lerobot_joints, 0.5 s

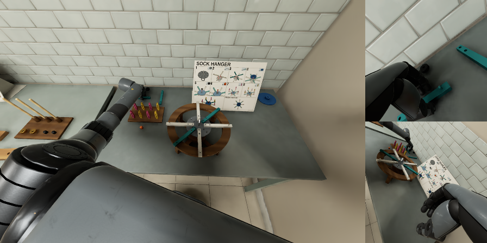R joints 62 129 -60 117 146 -62 -54, 420 -419 1157, 1 0 -100, 62 79 1, 23, tips 17 27 124, 25 66 125, 6 67 125, -13 40 67. L joints 24 40 -9 59 30 -45 20, 651 533 817, 5 1 -100, -93 -35 -5, 25, tips 16 -25 123, 25 -67 125, 6 -68 124, -13 -40 67. Torso joints 700. Base. Camera 116 24 1445, 55 20 -81, 35 -94 0
{"right_j1.pos": 61.8, "right_j2.pos": 128.9, "right_j3.pos": -59.7, "right_j4.pos": 116.6, "right_j5.pos": 146.5, "right_j6.pos": -61.5, "right_j7.pos": -53.5, "right_grip.pos": 24, "right_thumb_x.pos": 16.9, "right_thumb_y.pos": 26.7, "right_thumb_z.pos": 123.9, "right_index_x.pos": 25.3, "right_index_y.pos": 66.4, "right_index_z.pos": 124.7, "right_middle_x.pos": 5.6, "right_middle_y.pos": 66.5, "right_middle_z.pos": 125.1, "right_ring_x.pos": -13.1, "right_ring_y.pos": 39.9, "right_ring_z.pos": 66.5, "left_j1.pos": 23.5, "left_j2.pos": 39.9, "left_j3.pos": -9.2, "left_j4.pos": 59.2, "left_j5.pos": 29.8, "left_j6.pos": -44.9, "left_j7.pos": 20.3, "left_grip.pos": 26, "left_thumb_x.pos": 16.1, "left_thumb_y.pos": -25.5, "left_thumb_z.pos": 123.1, "left_index_x.pos": 25.3, "left_index_y.pos": -67.2, "left_index_z.pos": 124.8, "left_middle_x.pos": 5.6, "left_middle_y.pos": -67.5, "left_middle_z.pos": 124.4, "left_ring_x.pos": -13.1, "left_ring_y.pos": -40.2, "left_ring_z.pos": 66.8, "t1.pos": 700.3, "forward.pos": 0.0, "left.pos": 0.0, "turn_left.pos": 0.0}

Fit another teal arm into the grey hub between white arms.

{"right_j1.pos": 61.8, "right_j2.pos": 128.8, "right_j3.pos": -59.6, "right_j4.pos": 116.6, "right_j5.pos": 146.4, "right_j6.pos": -61.5, "right_j7.pos": -53.4, "right_grip.pos": 24, "right_thumb_x.pos": 17.0, "right_thumb_y.pos": 26.5, "right_thumb_z.pos": 123.9, "right_index_x.pos": 25.2, "right_index_y.pos": 66.5, "right_index_z.pos": 124.7, "right_middle_x.pos": 5.6, "right_middle_y.pos": 66.5, "right_middle_z.pos": 125.1, "right_ring_x.pos": -13.2, "right_ring_y.pos": 39.8, "right_ring_z.pos": 66.6, "left_j1.pos": 22.9, "left_j2.pos": 39.9, "left_j3.pos": -9.0, "left_j4.pos": 60.1, "left_j5.pos": 29.4, "left_j6.pos": -45.2, "left_j7.pos": 20.7, "left_grip.pos": 0, "left_thumb_x.pos": 16.6, "left_thumb_y.pos": -34.7, "left_thumb_z.pos": 123.1, "left_index_x.pos": 23.8, "left_index_y.pos": -55.4, "left_index_z.pos": 123.9, "left_middle_x.pos": 5.6, "left_middle_y.pos": -57.7, "left_middle_z.pos": 124.4, "left_ring_x.pos": -13.1, "left_ring_y.pos": -40.2, "left_ring_z.pos": 66.9, "t1.pos": 700.1, "forward.pos": 0.0, "left.pos": 0.0, "turn_left.pos": 0.0}
